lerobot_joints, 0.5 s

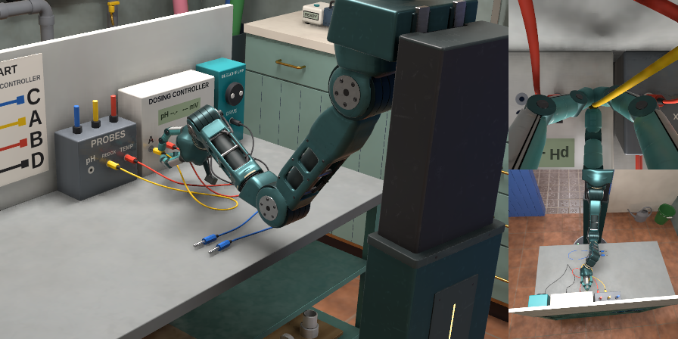R joints -6 26 95 -31 -83 -53, 689 23 69, 85 17 -50, 8 90 43, 5, tips 0 -6 152, 6 3 152, -18 10 152. Torso joints 620. Base. Camera -918 1075 849, 71 -59 -39, -62 -78 4
{"j1.pos": -6.4, "j2.pos": 25.6, "j3.pos": 95.1, "j4.pos": -31.1, "j5.pos": -82.6, "j6.pos": -53.0, "grip.pos": 4, "thumb_x.pos": 0.0, "thumb_y.pos": -6.1, "thumb_z.pos": 151.8, "index_x.pos": 5.5, "index_y.pos": 3.2, "index_z.pos": 152.2, "middle_x.pos": -17.6, "middle_y.pos": 10.2, "middle_z.pos": 152.1, "t1.pos": 619.5, "forward.pos": 0.0, "left.pos": 0.0, "turn_left.pos": 0.0}

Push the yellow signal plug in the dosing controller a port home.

{"j1.pos": -6.7, "j2.pos": 28.2, "j3.pos": 89.6, "j4.pos": -31.6, "j5.pos": -80.1, "j6.pos": -51.3, "grip.pos": 0, "thumb_x.pos": 0.0, "thumb_y.pos": 5.8, "thumb_z.pos": 145.6, "index_x.pos": -9.9, "index_y.pos": -5.8, "index_z.pos": 141.3, "middle_x.pos": -0.1, "middle_y.pos": 0.2, "middle_z.pos": 143.1, "t1.pos": 619.4, "forward.pos": 0.1, "left.pos": 0.0, "turn_left.pos": 0.0}
